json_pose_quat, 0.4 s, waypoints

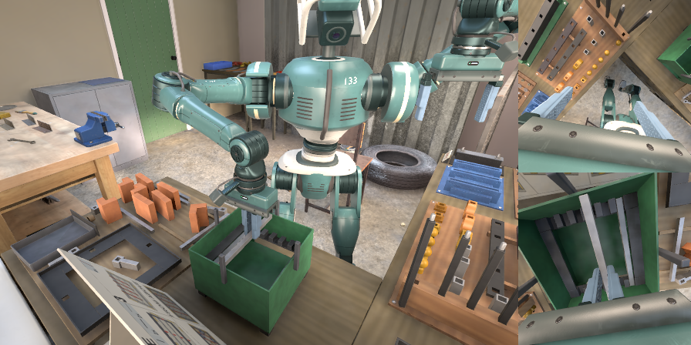R 482 -173 150, 0 0 -100, -42 -91 0, 11. L 340 241 395, 0 0 -100, 0 -100 0, 110. Base. Camera 972 -78 574, -87 -14 -48, -14 99 -2
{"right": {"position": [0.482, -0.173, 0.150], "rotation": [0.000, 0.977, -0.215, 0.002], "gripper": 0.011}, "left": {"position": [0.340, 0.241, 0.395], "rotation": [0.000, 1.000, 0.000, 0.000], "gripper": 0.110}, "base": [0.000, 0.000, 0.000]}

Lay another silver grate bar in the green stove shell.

{"right": {"position": [0.482, -0.173, 0.115], "rotation": [0.000, 0.977, -0.211, 0.003], "gripper": 0.000}}
